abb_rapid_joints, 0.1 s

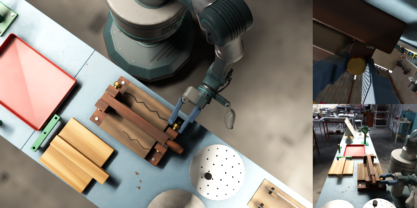R joints 10 48 124 -109 88 165, 483 -316 79, 16 -99 0, 98 16 -14, 28. Torso joints 79. Base. Camera 437 -390 1314, -6 6 -100, 71 71 0
MoveAbsJ [9.7,48.4,124.3,-108.9,87.9,165.1], vmax, fine, tool0;
g_MoveTo 28.4;
Set_torso [79.2];
Set_base [0.0,0.0,0.0];

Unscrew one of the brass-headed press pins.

MoveAbsJ [9.7,49.5,124.0,-109.2,88.4,142.2], vmax, fine, tool0;
g_MoveTo 18.7;
Set_base [0.1,0.0,0.0];
